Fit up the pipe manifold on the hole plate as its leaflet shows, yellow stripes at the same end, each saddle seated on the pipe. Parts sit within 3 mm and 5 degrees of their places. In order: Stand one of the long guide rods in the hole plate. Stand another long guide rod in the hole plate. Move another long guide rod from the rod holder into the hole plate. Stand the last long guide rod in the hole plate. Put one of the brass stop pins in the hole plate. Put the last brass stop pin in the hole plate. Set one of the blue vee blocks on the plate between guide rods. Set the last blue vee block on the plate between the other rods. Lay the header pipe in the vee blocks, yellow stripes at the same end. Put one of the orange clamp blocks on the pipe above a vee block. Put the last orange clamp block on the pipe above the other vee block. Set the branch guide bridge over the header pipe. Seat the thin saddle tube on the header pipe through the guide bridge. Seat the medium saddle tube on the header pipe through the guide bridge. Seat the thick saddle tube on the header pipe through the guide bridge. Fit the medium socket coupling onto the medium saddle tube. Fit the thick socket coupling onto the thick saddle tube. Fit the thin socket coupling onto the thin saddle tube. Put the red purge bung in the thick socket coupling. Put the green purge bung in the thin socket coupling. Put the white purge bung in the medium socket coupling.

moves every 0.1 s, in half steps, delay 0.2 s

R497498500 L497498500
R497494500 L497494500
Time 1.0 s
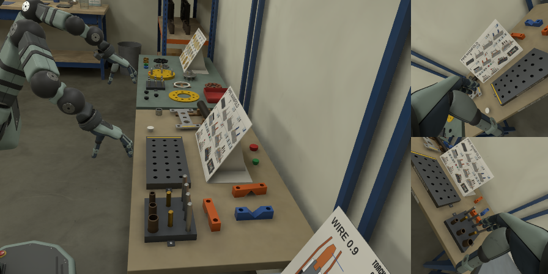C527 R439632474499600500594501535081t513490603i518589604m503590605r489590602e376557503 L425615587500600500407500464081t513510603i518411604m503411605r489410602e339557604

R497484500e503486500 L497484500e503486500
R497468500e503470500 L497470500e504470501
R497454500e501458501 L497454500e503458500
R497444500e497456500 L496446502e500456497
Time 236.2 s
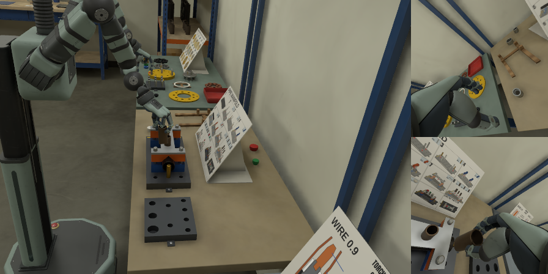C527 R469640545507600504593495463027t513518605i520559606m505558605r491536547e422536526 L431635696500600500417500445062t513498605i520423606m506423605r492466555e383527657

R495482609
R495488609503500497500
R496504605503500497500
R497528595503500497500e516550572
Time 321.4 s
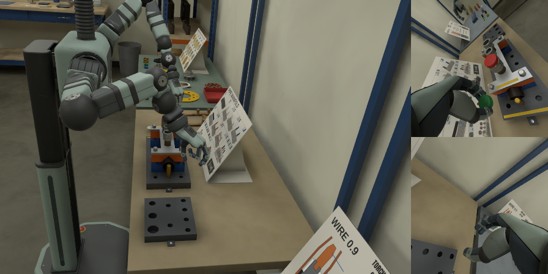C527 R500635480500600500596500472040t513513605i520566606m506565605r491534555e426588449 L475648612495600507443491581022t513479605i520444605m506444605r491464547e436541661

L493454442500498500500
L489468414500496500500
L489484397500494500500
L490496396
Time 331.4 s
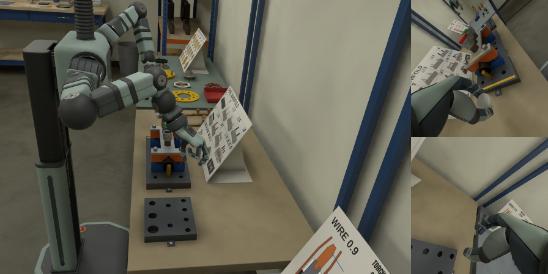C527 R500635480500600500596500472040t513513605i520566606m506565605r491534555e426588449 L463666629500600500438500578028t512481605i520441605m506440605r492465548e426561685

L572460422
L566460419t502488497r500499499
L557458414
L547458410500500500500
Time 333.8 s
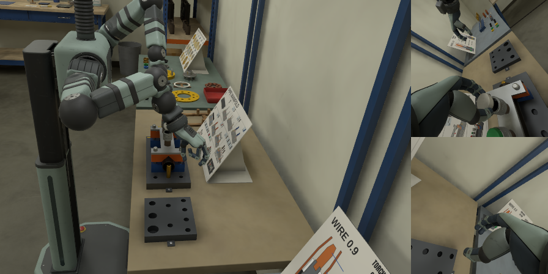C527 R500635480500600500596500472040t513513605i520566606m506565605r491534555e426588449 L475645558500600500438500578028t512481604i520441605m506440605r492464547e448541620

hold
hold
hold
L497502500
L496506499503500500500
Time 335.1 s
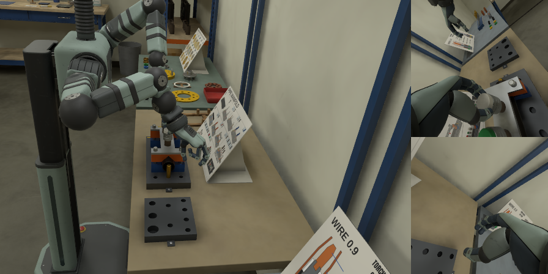C527 R500635480500600500596500472040t513513605i520566606m506565605r491534555e426587449 L475651558500600501438499578028t512481604i520441605m506440605r492464547e451545618

Lt501494499i500503500m500503500
Lt501500500i500500501m500501500
Lt500501500i500499500m500499500
hold
Lt499500500i500499499m500499500
Lt500501500i500499500m500498500
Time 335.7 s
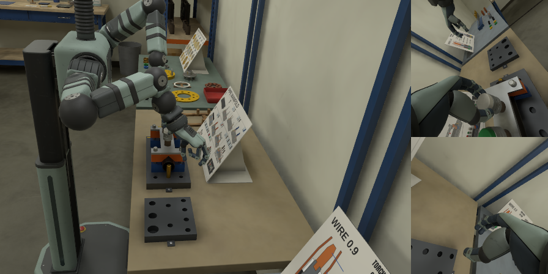C527 R500635480500600500596500472040t513513605i520566606m506565605r491534555e426588449 L475651558500600501438499578031t512483604i520440605m506439605r492464547e451545618

Lt500505500i500495500m500495500
Lt500505500i500495500m500495500r500501504
Lm500497500
Lr500501505
L497488503t501500500i500499500r500501504
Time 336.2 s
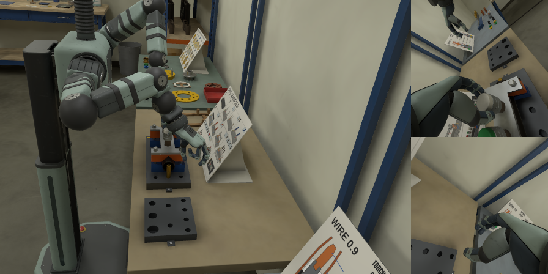C527 R500635480500600500596500472040t513513605i520566606m506565605r491534555e426588449 L475651558500600501438499578041t512488604i520434605m506433605r492465551e451545618

L497468503r500501504
L498442511
L498422528
L499418554
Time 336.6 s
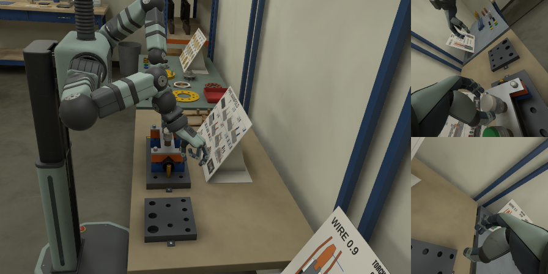C527 R500635480500600500596500472040t513513605i520566606m506565605r491534555e426588449 L475643559500600501438499578042t513488604i520434605m506433605r492466555e448541620

L498428579
L500444598
L502452608
L501462599e453496598
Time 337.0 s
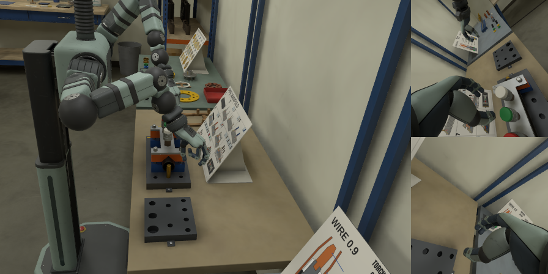C527 R500635480500600500596500472040t513513605i520566606m506565605r491534555e426587449 L475630573500600501438500578042t513488604i520434605m506433605r492466555e437532638

L499470584
L497480557
L498490526
hold
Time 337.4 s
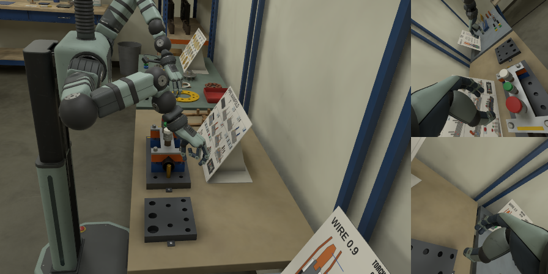C527 R500635480500600500596500472040t513513605i520566606m506565605r491534555e426588449 L475624590500600500438500578042t513488604i520434605m506433605r492466555e427531655

hold
hold
hold
hold
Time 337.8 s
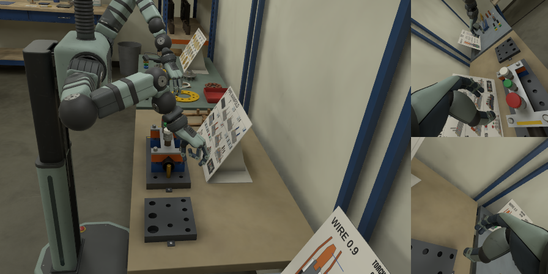C527 R500635480500600500596500471040t513513605i520566606m506565605r491534555e426588449 L475623591500600501438499578042t513488604i520434605m506433605r492466555e427531655

hold
L496498502
hold
hold
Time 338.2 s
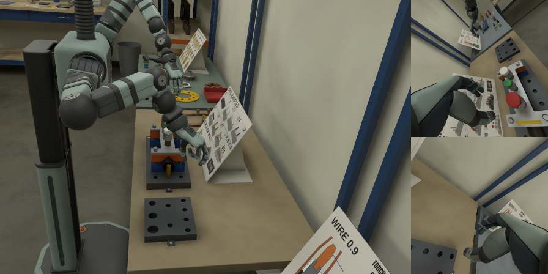C527 R500635480500600500596500472040t513513605i520566606m506565605r491534555e426588449 L475623591500600501438499578042t513488604i520434605m506433605r492466555e427531655

hold
hold
hold
hold
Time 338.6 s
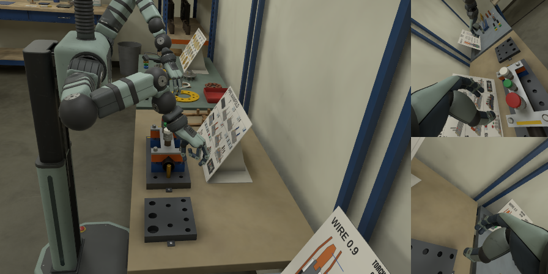C527 R500635480500600500596500472040t513513605i520566606m506565605r491534555e426588449 L475623591500600501438499578042t513488604i520434605m506433605r492466555e427531655

hold
hold
hold
hold
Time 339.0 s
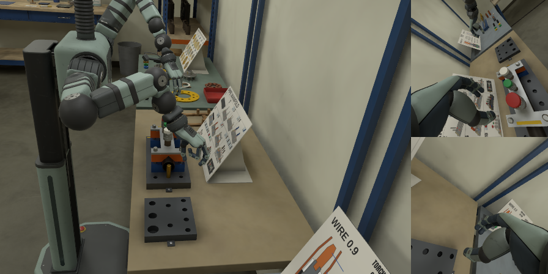C527 R500635480500600500596500472040t513513605i520566606m506565605r491534555e426588449 L475623591500600501438499578042t513488604i520434605m506433605r492466555e427531655

done
